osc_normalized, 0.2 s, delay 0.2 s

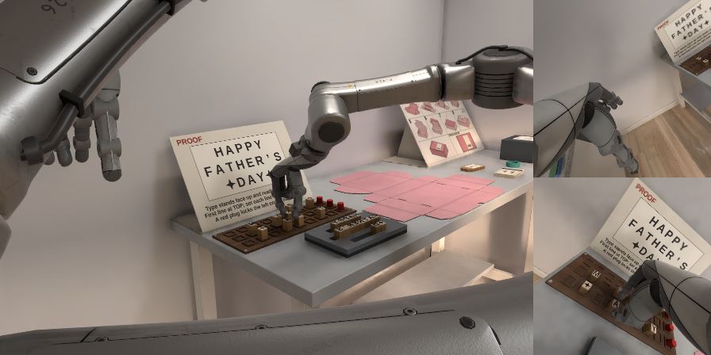R 772 -136 53, 0 0 -100, 100 -6 0, 10, tips 15 32 134, 17 69 135, 6 47 80, -11 43 71. L 584 336 280, 0 0 -100, -100 0 0, 104, tips 9 10 133, 25 -112 135, 6 -113 135, -11 -113 131. Base. Camera 142 495 364, 72 -65 -25, -68 -73 -5

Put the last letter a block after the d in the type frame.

[0.005, -0.001, -0.009, 0.000, 0.000, 0.000, 0.81, 0.000, 0.000, 0.000, 0.000, 0.000, 0.000, 0.000, 0.000, 0.000, 0.000, 0.000, 0.000, 0.000, 0.000, 0.000, 0.000, 0.000, 0.000, -1.00, 0.000, 0.000, 0.000, 0.000, 0.000, 0.000, 0.000, 0.000, 0.000, 0.000, 0.000, 0.000, 0.000, 0.000, 0.000]
